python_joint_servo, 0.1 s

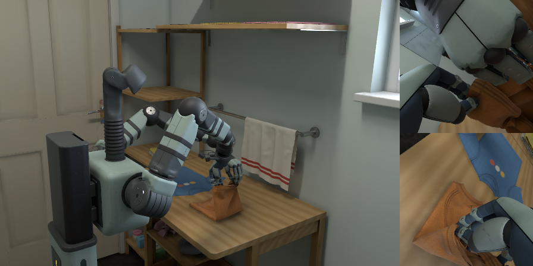R joints 154 0 18 103 -13 -41 -53, 453 -51 137, -5 -28 -96, 19 94 -29, 0, tips 16 44 101, 20 50 107, 4 42 104, -10 39 102. L joints 124 14 43 80 -11 -38 -67, 539 -52 140, 1 -27 -96, -8 96 -27, 0, tips 14 -38 101, 18 -49 106, 6 -48 105, -11 -42 103. Torso joints 565. Base. Camera -437 -1176 726, 56 79 -25, 82 -58 1
right.servo_j([2.683, -0.005, 0.318, 1.798, -0.235, -0.715, -0.924])
right.gripper.move(0.000)
right.move_thumb(0.016, 0.044, 0.101)
right.move_index(0.020, 0.050, 0.107)
right.move_middle(0.004, 0.042, 0.104)
right.move_ring(-0.010, 0.039, 0.102)
left.servo_j([2.161, 0.245, 0.745, 1.403, -0.187, -0.656, -1.161])
left.gripper.move(0.000)
left.move_thumb(0.014, -0.038, 0.101)
left.move_index(0.018, -0.049, 0.106)
left.move_middle(0.006, -0.048, 0.105)
left.move_ring(-0.011, -0.042, 0.103)
torso.move(0.565)
base.move(0.000, 0.000, 0.000)

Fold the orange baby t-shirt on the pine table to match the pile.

right.servo_j([2.684, -0.004, 0.317, 1.800, -0.235, -0.713, -0.925])
right.move_thumb(0.018, 0.070, 0.082)
right.move_index(0.016, 0.023, 0.093)
right.move_middle(0.004, 0.033, 0.099)
left.servo_j([2.161, 0.244, 0.746, 1.402, -0.186, -0.656, -1.160])
left.move_thumb(0.019, -0.067, 0.082)
left.move_index(0.016, -0.024, 0.092)
left.move_middle(0.004, -0.037, 0.100)
